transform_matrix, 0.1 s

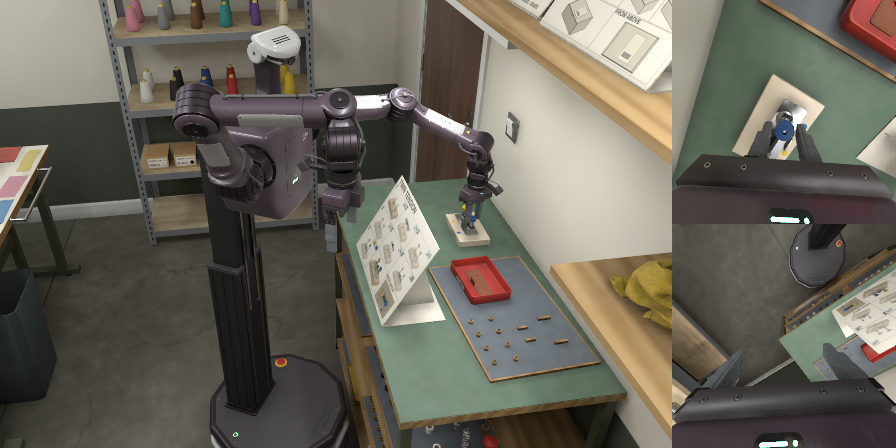R 396 -348 496, 0 0 -100, 0 100 0, 110. L 568 460 89, 0 0 -100, -59 -81 0, 33. Base. Camera 792 -1378 1238, -31 78 -55, 93 36 -1
right matrix: -1.000 0.000 -0.002 0.396 0.000 1.000 0.001 -0.348 0.002 0.001 -1.000 0.496; gripper: 0.110
left matrix: 0.809 -0.588 -0.003 0.568 -0.588 -0.809 -0.001 0.460 -0.002 0.003 -1.000 0.089; gripper: 0.033
base: 0.000 0.000 0.000

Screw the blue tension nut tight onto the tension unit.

right matrix: -1.000 0.000 -0.001 0.396 0.000 1.000 0.000 -0.347 0.001 0.000 -1.000 0.496
left matrix: 0.992 -0.124 -0.003 0.568 -0.124 -0.992 -0.003 0.460 -0.003 0.003 -1.000 0.089
